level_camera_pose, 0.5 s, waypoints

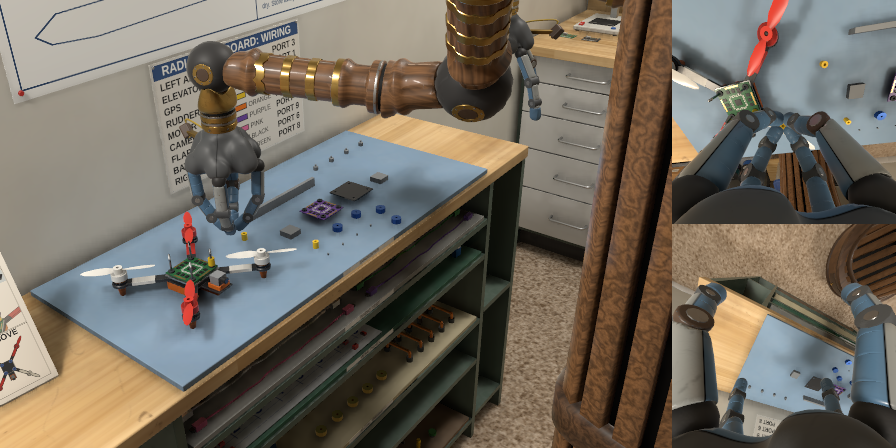R 324 537 1478, 0 100 0, -83 0 -55, 195, tips 0 -110 179, 109 0 179, 0 109 179, -109 0 179. L -209 625 1131, 0 100 1, 3 -1 100, 6, tips 0 11 180, 13 0 179, 0 -15 180, -13 0 179. Base. Camera 1598, -2 49 87, 100 3 0
R581634620500600500417500445195t500500500i500500500m500500500r500500500 L448656533500600501503499600006t500500500i500500500m500500500r500500500 B500500500

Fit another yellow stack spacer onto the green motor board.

L434656514500600500531500595000t500491495i488500493m500515492r512500493
